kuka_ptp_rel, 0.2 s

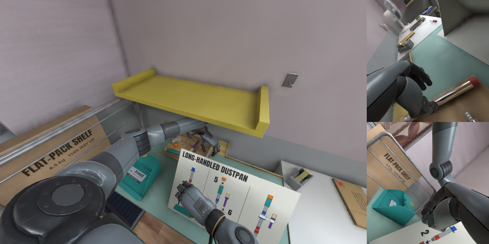R joints 22 42 -81 128 -35 -20 54, 301 148 1004, 33 59 -74, 12 75 65, 0, tips 16 40 123, 24 52 124, 6 50 124, -13 51 121. L joints 53 38 -51 62 98 -67 -69, 638 149 886, 0 0 -100, -4 100 0, 36, tips 16 -20 124, 26 -73 125, 6 -73 124, -15 -73 121. Torso joints 738. Head 29 38. Camera 126 42 1506, 69 38 -62, 48 -88 0

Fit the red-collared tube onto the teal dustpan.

R: PTP_REL {A1 0.06, A2 -0.08, A3 -0.07, A4 0.00, A5 0.04, A6 -0.11, A7 -0.05}
L: PTP_REL {A1 -0.23, A2 -0.06, A3 0.07, A4 -0.29, A5 0.20, A6 -0.38, A7 -1.14}
L: GRIP(36.8)
